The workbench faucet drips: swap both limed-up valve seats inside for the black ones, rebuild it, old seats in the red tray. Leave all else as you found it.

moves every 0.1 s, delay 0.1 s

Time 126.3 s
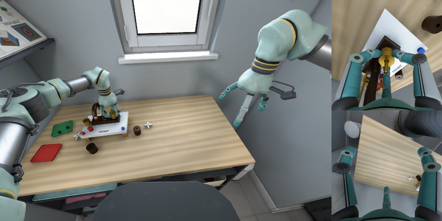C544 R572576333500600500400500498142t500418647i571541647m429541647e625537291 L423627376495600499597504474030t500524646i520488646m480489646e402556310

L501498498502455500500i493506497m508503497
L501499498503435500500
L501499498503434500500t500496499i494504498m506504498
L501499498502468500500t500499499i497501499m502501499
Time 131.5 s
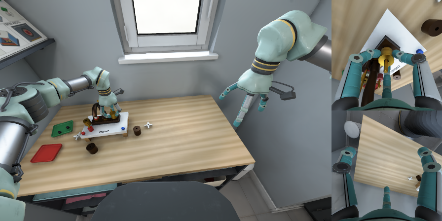C544 R572576333500600500400500498142t500418647i571541647m429541647e625537292 L423627376495600500599504491030t500523646i521488646m480489646e402556310

L501498498503435500500t500497499i494503498m505502498
L500499499501469500500t500499499i498501499m502501499
L500499499499512500500t500501500i500499500m499500500
L500499499498549500500t500502500i501499500m498500500
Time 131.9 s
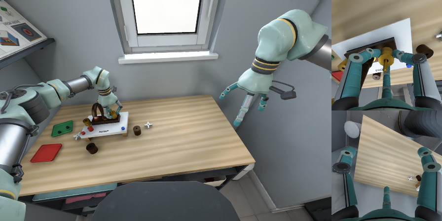C544 R572576333500600500400500498142t500418647i571541647m429541647e625537292 L423627376496600499594504533032t500524646i522488647m480489646e402557310

L500498498497564500500t500500501i499500500m499499501
L500498498498552500500t500498500i496503499m504502499
L500498498499532500500t500493498i489507496m511505496
Lt500489496i485509493m515508493
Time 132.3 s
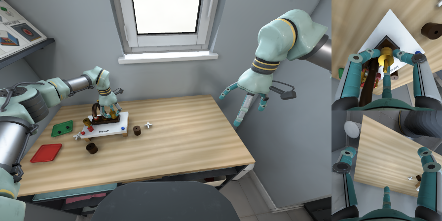C544 R572576333500600500400500498142t500418647i571541647m429541647e625537291 L423627376495600499598505482032t500524646i521487647m479489647e402555310

Lt500493497i490507495m511505495
Lt500496498i493505497m508503497
Lt500498499i495504498m506501498
Lt500499499i497503498m504501498
Lt500499500i497503499m504500499
L500498499500496500500
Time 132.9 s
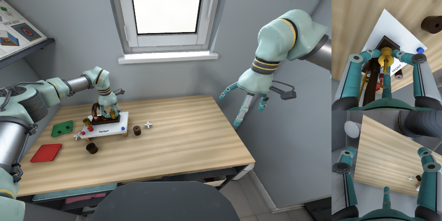C544 R572576333500600500400500498142t500418647i571541647m429541647e625537291 L423627376495600500597504474032t500523646i521487646m479489646e402555310

L500498499501477500500t500496498i493506497m508503497
L500499499502455500500t500496498
L500499498503437500500t500497499i494504498m506502498
L500498498503435500500t500498499i496502498m504502498
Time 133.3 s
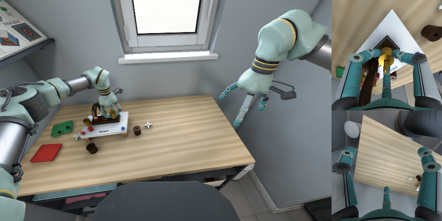C544 R572576333500600500400500498142t500418647i571541647m429541647e625537292 L423627376495600499600505508031t500523646i522489647m480488646e402555310

L500498498501469500500t500499500i498500500m501501500
L500498499500512500500t500501500i500499500m499500500e503504501
L500498499498549500500t500502500i501499500m497499500
L500499499498565500500t500500501i498500499m499500500
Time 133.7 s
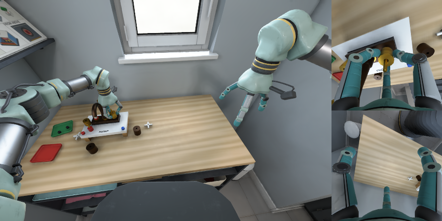C544 R572576333500600500400500498142t500418647i571541647m429541647e625537291 L423627376496600499598504520034t500525646i523487647m479488646e402556310

L500499499498553500500i497501499m502500500
L500498499499528500500t500495498i491505497m508504497
L500498498500491500500t500490496i486508494m514507494
L500498498502460500500t500493497i490507496m511506496
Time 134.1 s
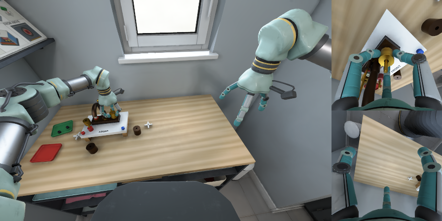C544 R572576333500600500400500498142t500418647i571541647m429541647e625537291 L423627376495600500598505480031t500523646i520488646m480489646e402555310

L500498498503438500500t500495498i492505497m509504497
L500498498503435500500t500497499i494503498m505503498
L500498498501469500500t500499499i497501499m502501499
L500498498499512500500t500501500i500499500m499500500
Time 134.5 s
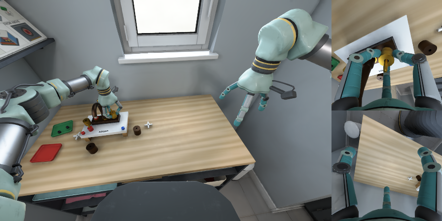C544 R572576333500600500400500498142t500418647i571541647m429541647e625536291 L423627376496600499593504537031t500524646i521488647m480488646e402556310

L500498499498549500500t500502500i501499500m498499500
L500498499497564500500t500499501i499500500m500500501
L500499499498552499500t500498500i496503499m504502499
L500499498499528499500t500493498i490506496m510505496
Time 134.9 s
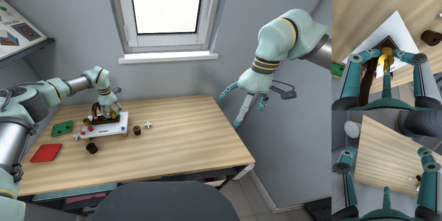C544 R572576333500600500400500498142t500418647i571541647m429541647e625536291 L423626376495600499600505493034t500525647i522487647m478488647e402555310

L500499498501492500500t500490496i486509494m514508494
L500499498502460500500t500494497i491506496m510504496
L501499498503438500500t500496498i494504497m507503497
L500498498503435500500t500498499i495502498m504502498
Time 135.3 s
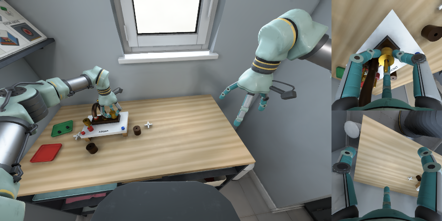C544 R572576333500600500400500498142t500418647i571541647m429541647e625537291 L423627376496600499600504508031t500523646i521488646m480489646e402555310

L500498498501469500500t500499500i498501500m501501500
L500498499499512500500t500501500i499500500m499500500
L500498499498549500500t500502500i501499500m498500500
L500499499498564500500t500499500i498500500m500501500
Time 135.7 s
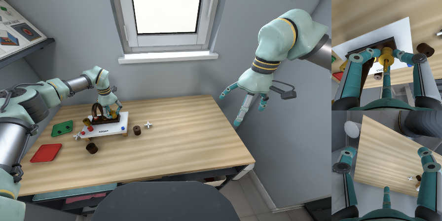C544 R572576333500600500400500498142t500418647i571541647m429541647e625537291 L423626376496600499598504520034t500525646i522487647m479489646e402555310

L500499498498552500500
L500499498499528500500i496503498m503500499
Re499500502 L500499498500492500500t500495498i491506496m509504497e504506502
L500498499502460500500t500494497i490507495m510504496
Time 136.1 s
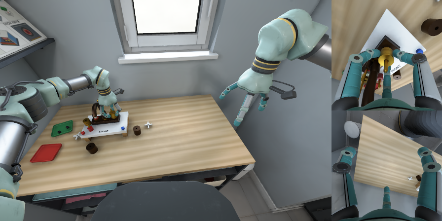C544 R572576333500600500400500498142t500418647i571541647m429541647e625537292 L423627376495600499598504480032t500524646i521487647m479489646e402554310

L500498498503438500500t500496498i493505497m507503497
L500498498503435500500t500498500i496502499m503502499
L500498499502469500500t500499500i498500500m501501500
L500498499500512500500t500501500i500499500m499500500
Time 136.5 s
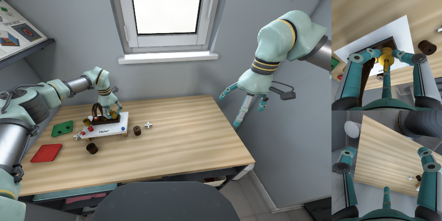C544 R572577333500600500400500498142t500418647i571541647m429541647e625537291 L423627376496600499594504533032t500524646i521488647m480489646e402557310

L500498499498549500500t500502500i501499500m498499500
L500498498497564500500t500499500i499501500m501500500
L500499498498552500500t500501500i499501499m501499500
L500499498499528500500t500496499i493505497m506503498
